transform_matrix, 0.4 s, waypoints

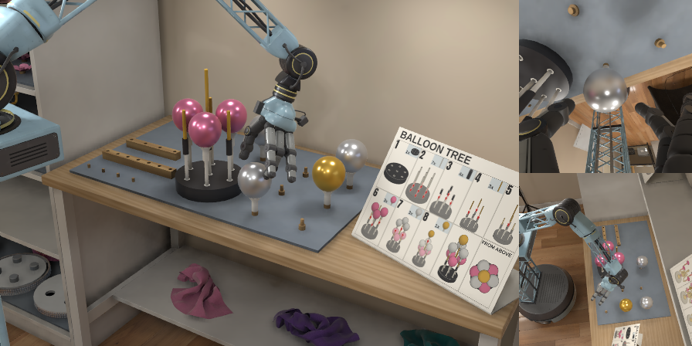R 669 -212 165, -40 14 -91, -34 -94 0, 106, tips 0 -66 176, 30 125 157, 0 63 178, -30 123 159. Camera -535 -1323 910, 67 61 -43, 68 -74 0
matrix: 0.853 -0.338 -0.398 0.669 -0.307 -0.941 0.141 -0.212 -0.423 0.002 -0.906 0.165; gripper: 0.106; thumb: 0.000 -0.066 0.176; index: 0.030 0.125 0.157; middle: 0.000 0.063 0.178; ring: -0.030 0.123 0.159

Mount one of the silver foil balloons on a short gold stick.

matrix: 0.854 -0.338 -0.396 0.669 -0.307 -0.941 0.140 -0.212 -0.420 0.002 -0.907 0.161; gripper: 0.105; thumb: 0.000 -0.064 0.176; middle: 0.000 0.062 0.178; ring: -0.030 0.125 0.156
